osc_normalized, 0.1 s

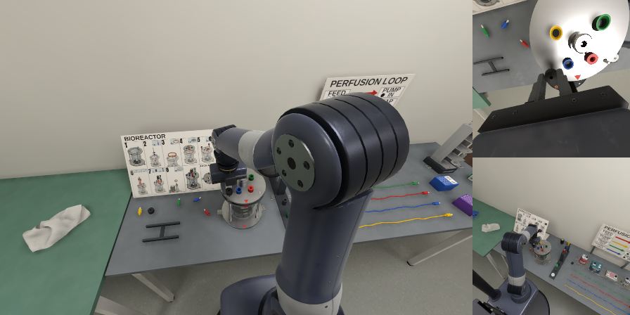R 419 124 229, 0 0 -100, 11 -99 0, 25. Base. Head -7 44. Camera 23 145 763, 72 -8 -69, -11 -99 0

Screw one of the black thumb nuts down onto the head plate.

[0.001, -0.002, -0.021, 0.000, 0.000, 0.000, 1.00, 0.000, 0.000, 0.000, 0.000, 0.000]
